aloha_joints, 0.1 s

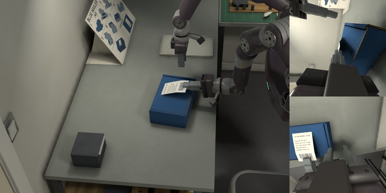R joints 7 54 1 99 0 27 -4, 485 -240 140, -1 1 -100, -6 -100 -1, 35. L joints -56 58 60 56 49 -77 -94, 458 -109 113, 98 -14 -17, -17 1 -99, 0. Torso joints 813. Base. Camera 366 1231 1321, 15 -71 -68, -99 -14 -7
[-0.979, 1.007, 1.050, 0.981, 0.856, -1.337, -1.637, 0.00, 0.120, 0.941, 0.020, 1.725, 0.008, 0.467, -0.066, 0.37, 0.813, 0.000, 0.000, 0.000]

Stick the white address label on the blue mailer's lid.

[-0.987, 1.048, 1.043, 0.957, 0.861, -1.342, -1.630, 0.00, 0.055, 1.041, -0.024, 1.555, 0.006, 0.571, 0.028, 0.37, 0.813, 0.000, 0.000, 0.000]
